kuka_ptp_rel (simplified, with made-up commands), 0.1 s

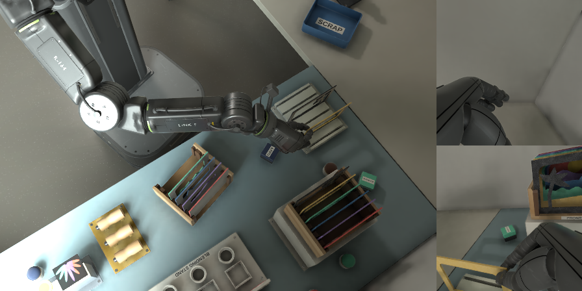R joints 51 11 -53 68 31 -39 81, 684 45 98, 18 76 -63, 96 -27 -4, 0, tips 13 33 105, 14 45 106, 6 37 61, -8 34 55, -18 33 49. L joints -15 132 32 134 -124 74 -6, 512 261 414, 83 -24 -50, -29 -96 -2, 81, tips 13 10 103, 18 -89 104, 3 -89 105, -11 -90 102, -24 -88 86. Torso joints 709. Base. Camera 789 -379 1030, -24 26 -94, 75 66 -1

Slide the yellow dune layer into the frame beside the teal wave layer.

R: PTP_REL {A1 0.04, A2 0.08, A3 0.66, A4 0.87, A5 -0.01, A6 -0.81, A7 0.87}
R: SET_middle({middle_x 0.0, middle_y 0.1, middle_z -1.2})
R: SET_ring({ring_x 0.0, ring_y 0.0, ring_z -1.5})
R: SET_little({little_x -0.1, little_y 0.0, little_z -0.9})
